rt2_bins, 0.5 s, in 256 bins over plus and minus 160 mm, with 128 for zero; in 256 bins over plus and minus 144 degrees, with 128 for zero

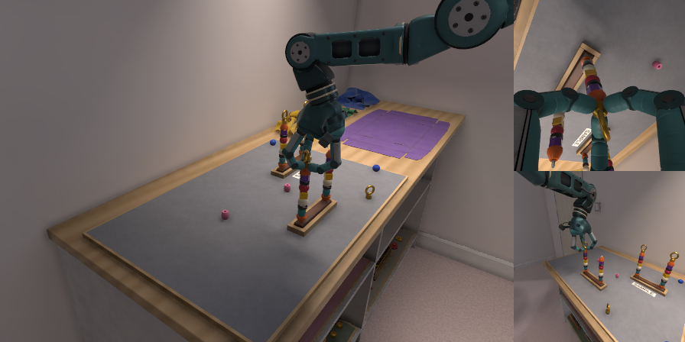R 593 99 167, 22 1 -98, 97 6 22, 11, tips 0 -13 135, 12 7 136, -13 7 136. Base. Camera 259 738 510, 52 -73 -44, -81 -59 2

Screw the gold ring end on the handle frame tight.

0 127 126 128 128 128 74 255 128 128 128 128 128 128 128 128 128 128 128 128
